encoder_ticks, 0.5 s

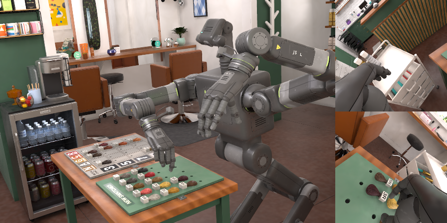R joints 88 20 -79 102 91 -63 -10, 405 85 914, -1 0 -100, 1 100 0, 21, tips 15 22 124, 15 72 125, 6 43 74, -10 40 66, -22 40 59. L joints 3 112 30 98 105 -76 19, 440 434 1148, 0 0 -100, -100 0 0, 96, tips 15 12 123, 21 -106 124, 4 -106 125, -13 -107 122, -28 -104 102. Torso joints 225. Base. Camera 1007 1127 1430, -50 -83 -26, -84 53 -8
3051,2270,1148,3206,3078,1334,1940,21,15,22,124,15,72,125,6,43,74,-10,40,66,-22,40,59,2078,3317,2389,3166,3239,1186,2265,96,15,12,123,21,-106,124,4,-106,125,-13,-107,122,-28,-104,102,225,0,0,2048

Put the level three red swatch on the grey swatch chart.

3048,2207,1132,3173,3040,1348,1975,21,15,22,124,15,72,125,6,43,74,-10,40,66,-21,40,59,2077,3317,2389,3167,3239,1187,2266,96,15,12,123,21,-106,124,4,-106,125,-13,-107,122,-28,-104,102,226,0,0,2048
